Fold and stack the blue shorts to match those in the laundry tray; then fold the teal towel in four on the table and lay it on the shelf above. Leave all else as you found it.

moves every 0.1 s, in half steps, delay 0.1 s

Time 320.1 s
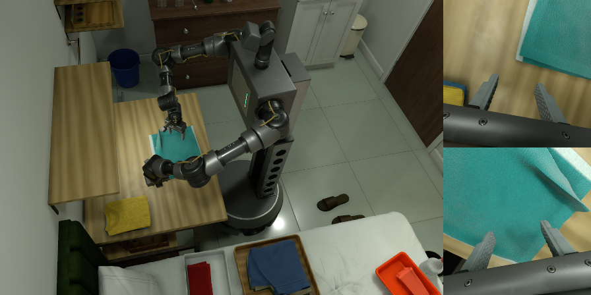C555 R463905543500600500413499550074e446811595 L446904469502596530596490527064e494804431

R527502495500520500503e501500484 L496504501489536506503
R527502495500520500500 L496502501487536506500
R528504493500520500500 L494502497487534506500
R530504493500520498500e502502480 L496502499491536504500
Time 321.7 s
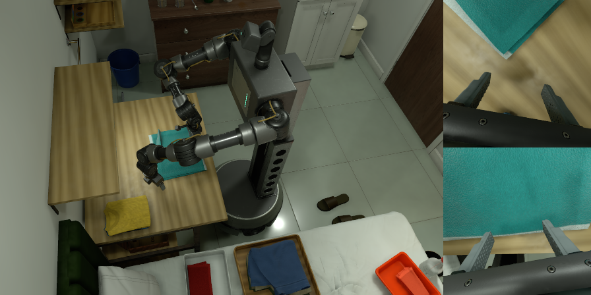C555 R487908537500600500461500592080e450815577 L443908468512599511571499430083e486803452

R519504495500514500500 L496504497500520500500
R511502498 L498504500500510500500
hold
hold
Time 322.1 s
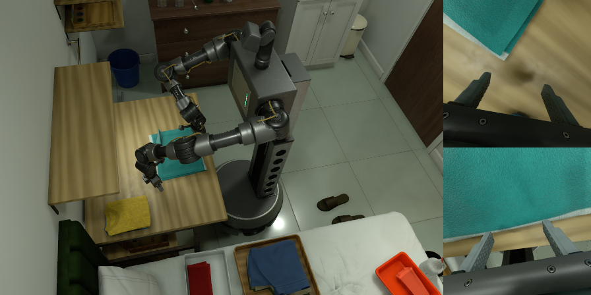C555 R491909536499600500469500595080e451815575 L442908468513599509562499421083e486805455

hold
hold
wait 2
R498502500
hold
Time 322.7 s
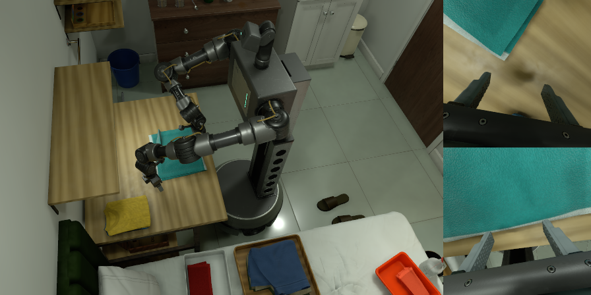C555 R491909536499600500469500595080e451815575 L442908468513599509562499421083e486805455

R500500500
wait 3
B500500499
R498500498 L499498504 B499500496
R499500496 L497498508500502500500 B499500494
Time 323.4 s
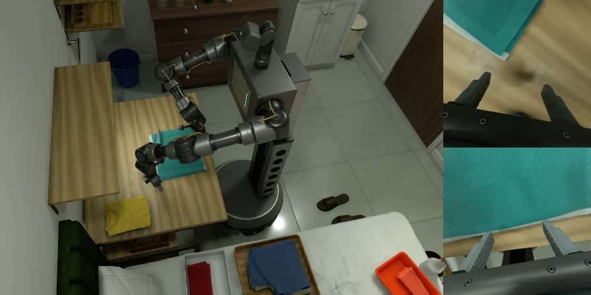C555 R490909536500600500469500595080e451816575 L442909468513599509562499421083e486805455

R497500495500498500500 L496498511 B498500491
R497500493500496500500 L496500509500502500500 B498500489
R496500489 L496500511500502500500 B497500487
R497500485500496500500 L494500511 B497500485
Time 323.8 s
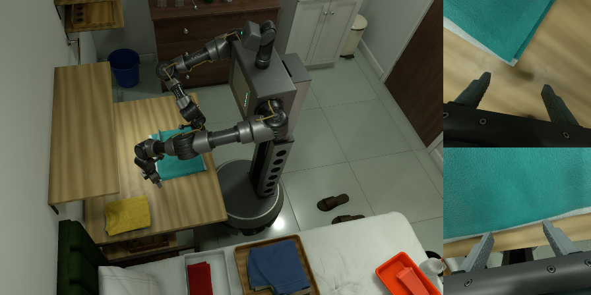C555 R491909538500600500471500596080e453815578 L440908475513599509558499418083e484805461

R495500483500494500500 L494500509500502500500 B497500483
R493498482500494500500 L496500509500504500500 B496500481
R492498478500494500500 L496500509 B496500480
R492500476500492500500 L499500508 B496500479
